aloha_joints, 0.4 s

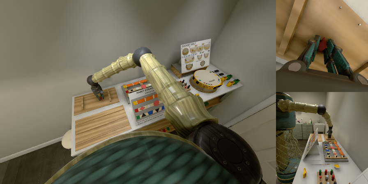R joints 90 12 56 74 -79 -58 47, 829 26 24, -1 0 -100, -19 98 1, 23. Torso joints 829. Base. Head -27 50. Camera 119 -36 823, 58 -29 -76, -45 -89 0
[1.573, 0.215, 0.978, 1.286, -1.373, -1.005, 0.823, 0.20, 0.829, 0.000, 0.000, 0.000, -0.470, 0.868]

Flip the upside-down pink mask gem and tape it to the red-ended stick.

[1.580, 0.217, 0.977, 1.294, -1.369, -1.008, 0.827, 0.18, 0.829, 0.000, 0.000, 0.000, -0.470, 0.868]
